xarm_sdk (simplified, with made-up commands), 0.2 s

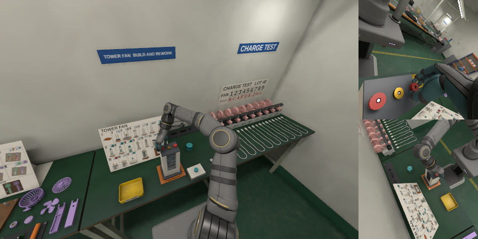R 455 58 256, 0 0 -100, -58 81 0, 18, tips 12 23 104, 21 52 106, 6 55 105. Base. Camera 21 128 776, 75 -29 -60, -36 -93 0
arm.set_servo_cartesian([454.9, 58.2, 256.4, -180.0, 0.3, -144.5])
arm.set_gripper_position(192)
arm.move_thumb(12.3, 23.0, 104.0)
arm.move_index(20.9, 52.4, 105.7)
arm.move_middle(5.7, 55.2, 105.0)
base.move(0.0, 0.0, 0.0)

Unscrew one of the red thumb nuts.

arm.set_servo_cartesian([455.9, 58.0, 260.0, -180.0, 0.3, -174.5])
arm.set_gripper_position(285)
arm.move_thumb(12.4, 19.6, 104.1)
arm.move_index(20.9, 60.4, 104.7)
arm.move_middle(5.7, 60.2, 105.0)
base.move(0.1, 0.1, 0.0)
